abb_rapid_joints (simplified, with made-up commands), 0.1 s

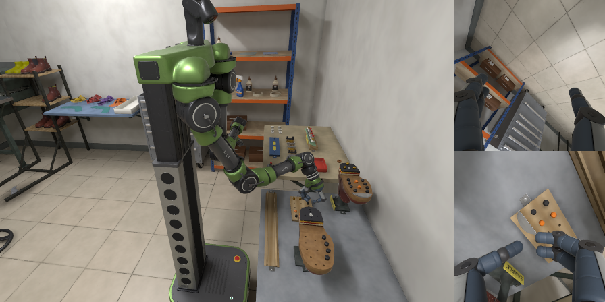R joints -38 22 72 -37 -80 -110, 549 60 865, -2 0 -100, -86 51 2, 18, tips 0 -18 130, 12 17 131, -12 17 131. L joints 79 -14 117 -28 -108 -33, 83 565 884, -2 48 -88, -70 -63 -33, 126, tips 0 75 145, 12 -74 147, -12 -74 147. Torso joints 698. Base. Camera 306 -954 1703, -16 86 -48, 99 16 -3
T_ROB_R: MoveAbsJ [-37.6,21.8,71.9,-36.7,-79.7,-109.5], v10, fine, tool0;
T_ROB_R: g_MoveTo 17.6;
T_ROB_R: Set_thumb [0.0,-17.9,129.7];
T_ROB_R: Set_index [11.5,16.9,130.9];
T_ROB_R: Set_middle [-11.5,16.8,130.7];
T_ROB_L: MoveAbsJ [79.0,-14.4,116.8,-27.9,-108.4,-33.5], v10, fine, tool0;
T_ROB_L: g_MoveTo 126.1;
T_ROB_L: Set_thumb [0.0,75.2,145.4];
T_ROB_L: Set_index [11.5,-74.1,146.5];
T_ROB_L: Set_middle [-11.5,-74.1,146.5];
Set_torso [698.4];
Set_base [0.0,0.0,0.0];

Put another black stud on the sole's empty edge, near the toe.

T_ROB_R: MoveAbsJ [-40.7,27.5,55.6,-39.2,-72.0,-101.1], v800, fine, tool0;
T_ROB_R: g_MoveTo 17.5;
T_ROB_R: Set_index [11.5,16.8,131.0];
T_ROB_R: Set_middle [-11.5,16.7,130.7];
Set_base [-0.1,0.0,0.0];
